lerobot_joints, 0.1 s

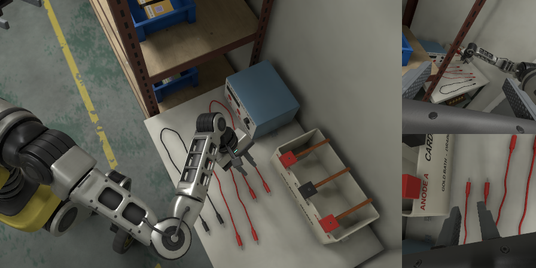R joints -26 69 20 109 -146 97 125, 302 -588 120, -3 -59 -80, -91 35 -23, 26. L joints 23 37 0 132 -67 67 -10, 330 85 395, 8 -99 -7, -94 -9 32, 110. Torso joints 408. Base. Camera 5 -599 1027, 34 18 -92, 45 -89 -1
{"right_j1.pos": -26.3, "right_j2.pos": 68.6, "right_j3.pos": 19.6, "right_j4.pos": 109.2, "right_j5.pos": -146.3, "right_j6.pos": 96.9, "right_j7.pos": 124.6, "right_grip.pos": 24, "left_j1.pos": 23.2, "left_j2.pos": 36.8, "left_j3.pos": -0.4, "left_j4.pos": 132.2, "left_j5.pos": -67.5, "left_j6.pos": 67.3, "left_j7.pos": -9.8, "left_grip.pos": 100, "t1.pos": 408.3, "forward.pos": 0.0, "left.pos": 0.0, "turn_left.pos": 0.0}

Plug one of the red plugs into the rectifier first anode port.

{"right_j1.pos": -21.1, "right_j2.pos": 73.1, "right_j3.pos": 9.3, "right_j4.pos": 100.4, "right_j5.pos": -137.4, "right_j6.pos": 93.3, "right_j7.pos": 131.4, "right_grip.pos": 24, "left_j1.pos": 23.4, "left_j2.pos": 36.9, "left_j3.pos": -0.4, "left_j4.pos": 132.2, "left_j5.pos": -67.5, "left_j6.pos": 67.3, "left_j7.pos": -9.6, "left_grip.pos": 100, "t1.pos": 407.2, "forward.pos": 0.0, "left.pos": 0.0, "turn_left.pos": 0.0}
